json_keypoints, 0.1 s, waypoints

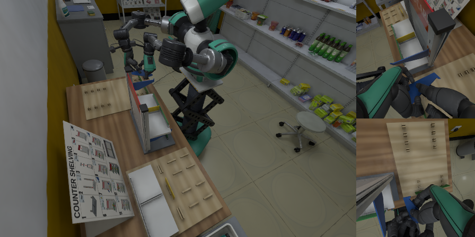R 382 -90 991, -54 54 -65, 37 -54 -76, 0, tips 15 39 124, 23 51 125, 6 52 125, -10 40 60, -21 40 54. L 363 -91 976, 28 -47 -84, 4 -87 50, 23, tips 16 -21 106, 16 -73 108, 6 -45 66, -10 -42 59, -22 -41 54. Base. Camera 603 780 1582, -35 -56 -75, -89 44 9
{"right": {"points": [446.5, -154.9, 1068.7, 378.5, -84.5, 998.7, 385.8, -95.3, 983.5], "thumb": [15.1, 39.0, 123.9], "index": [23.3, 51.3, 125.5], "middle": [6.1, 52.4, 125.2], "ring": [-9.5, 40.0, 59.9], "little": [-21.1, 39.7, 54.1]}, "left": {"points": [329.5, -34.2, 1076.8, 363.9, -109.2, 987.1, 362.2, -71.9, 965.6], "thumb": [16.2, -20.7, 106.4], "index": [16.4, -72.9, 108.1], "middle": [6.5, -44.6, 66.2], "ring": [-9.8, -41.8, 58.9], "little": [-21.7, -40.7, 53.8]}, "base": [0.0, 0.0, 0.000]}

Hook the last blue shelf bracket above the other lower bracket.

{"right": {"points": [446.6, -155.2, 1069.2, 378.5, -84.7, 999.2, 385.9, -95.6, 984.0], "thumb": [17.4, 56.3, 116.8], "index": [20.9, 42.1, 121.7], "middle": [5.2, 43.0, 120.3], "ring": [-9.5, 41.0, 56.9], "little": [-21.1, 40.7, 52.1]}, "left": {"points": [328.3, -34.4, 1076.5, 363.9, -110.2, 987.5, 362.2, -70.6, 964.9], "thumb": [16.2, -18.5, 106.3], "index": [16.4, -75.0, 108.0], "middle": [6.5, -43.5, 66.6], "ring": [-9.8, -41.9, 58.8], "little": [-21.5, -40.7, 53.9]}, "base": [0.0, -0.3, 0.000]}
